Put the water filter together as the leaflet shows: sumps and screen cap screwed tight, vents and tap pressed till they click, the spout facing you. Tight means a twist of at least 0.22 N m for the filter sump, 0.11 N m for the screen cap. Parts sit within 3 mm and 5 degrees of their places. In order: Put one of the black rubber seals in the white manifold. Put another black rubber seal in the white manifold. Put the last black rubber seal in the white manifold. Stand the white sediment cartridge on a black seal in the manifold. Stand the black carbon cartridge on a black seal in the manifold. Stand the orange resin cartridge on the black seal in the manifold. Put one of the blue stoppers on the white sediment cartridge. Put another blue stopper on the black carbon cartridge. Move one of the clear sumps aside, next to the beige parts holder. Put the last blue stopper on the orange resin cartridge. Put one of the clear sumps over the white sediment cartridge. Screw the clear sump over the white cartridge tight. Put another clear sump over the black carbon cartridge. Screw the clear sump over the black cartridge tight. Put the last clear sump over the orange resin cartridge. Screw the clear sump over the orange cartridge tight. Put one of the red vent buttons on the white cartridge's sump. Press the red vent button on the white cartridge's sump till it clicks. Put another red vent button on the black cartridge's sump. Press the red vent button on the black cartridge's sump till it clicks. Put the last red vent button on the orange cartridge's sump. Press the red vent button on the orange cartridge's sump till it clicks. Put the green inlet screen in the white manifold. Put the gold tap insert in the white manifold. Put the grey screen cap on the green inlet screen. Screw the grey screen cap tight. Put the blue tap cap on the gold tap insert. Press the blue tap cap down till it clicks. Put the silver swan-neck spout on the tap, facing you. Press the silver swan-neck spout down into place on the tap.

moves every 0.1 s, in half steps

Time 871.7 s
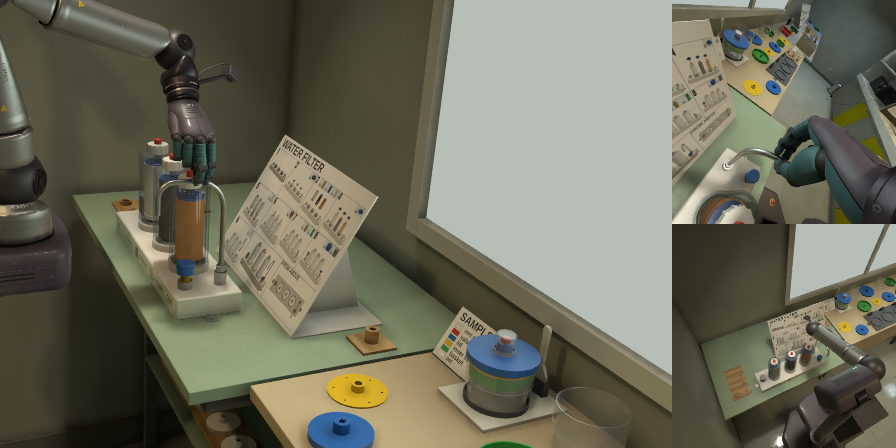C521 R448620617500600500545500411005t515539624i524558625m506558625r490541561l479540555e364540595

R499506497
R501508498
R501508498
R501510498
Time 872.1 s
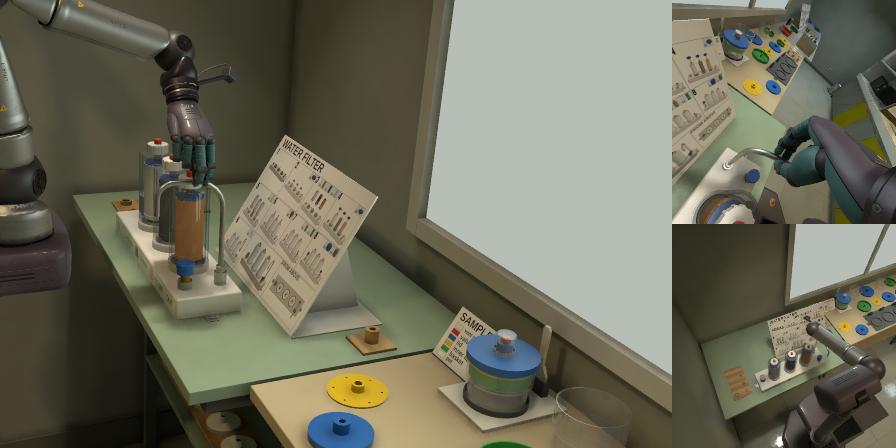C521 R448620617500600500545500411005t515538624i524558625m506558625r490541561l479540555e364540595

R501500498t502507498i499498500
hold
Rt502509497i499497499m500496499r500500499
hold
Ri500497499l500501499
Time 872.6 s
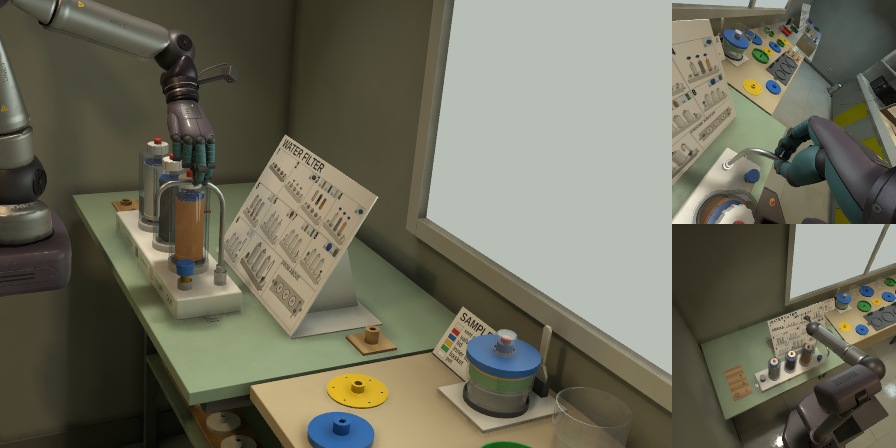C521 R448620617500600500545500411004t515539624i523558625m507558625r490541560l479540554e364540595

hold
R501500498
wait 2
Rt502505499i500499500m499497499r500500499
Rt501503499m500498499
R501502498500498500500t500501500i500499500m500499500r500500501
Rt500499500i500501500m500502500r500500501
Rt500497500i500504500m500504500
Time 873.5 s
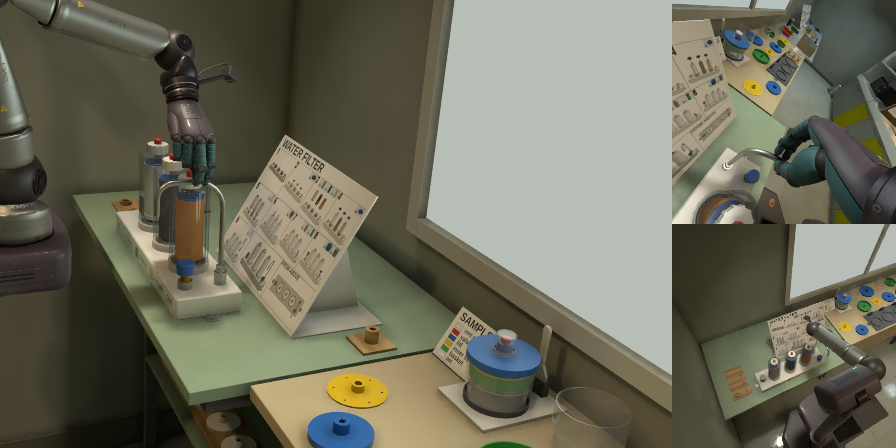C521 R448620617500600500546500411007t515537624i524558625m506559625r490541560l479541554e364540594

Rt500493500i500507500m500508500l500500501
Rt500489500i500508500m500508500r500500502l500500502
R498492499r500499503
R498464499t500495500r500498503l500500502
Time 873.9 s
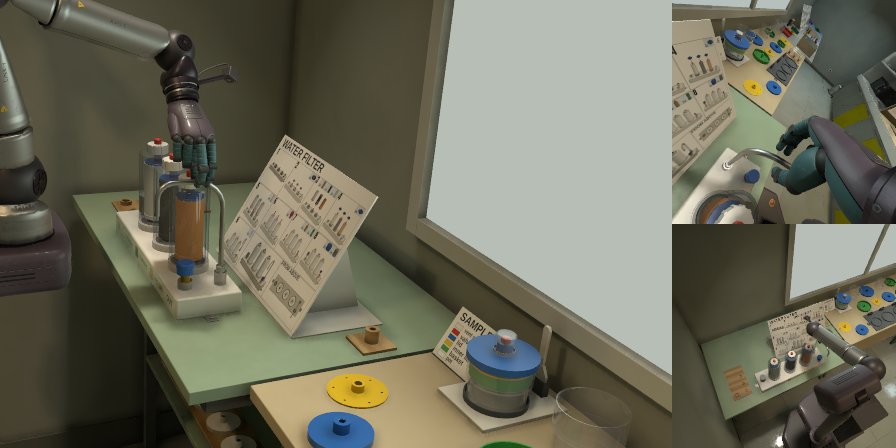C521 R448620617500600500546500411024t515527624i524566625m506567625r490541562l478541556e364540594

R498436499500502500500t500499500r500499503
R499418497l500500502e488504483
R501414498
R500412500r500500501
